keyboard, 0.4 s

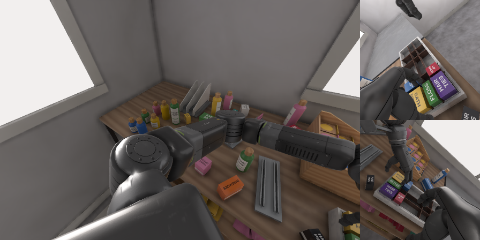R 446 350 -132, -1 100 1, 59 0 81, 70, tips 15 4 125, 24 89 126, 6 89 125, -10 40 66, -22 39 60. L 442 459 59, -1 100 -1, -79 0 62, 72, tips 15 -3 124, 24 -90 126, 7 -90 125, -10 -40 61, -22 -40 55. Base. Head 67 40. Camera 563, -4 66 75, 100 6 0

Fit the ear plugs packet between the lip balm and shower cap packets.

L> a40 r12 w84 e4 ring 0 0 2 little -1 -1 1
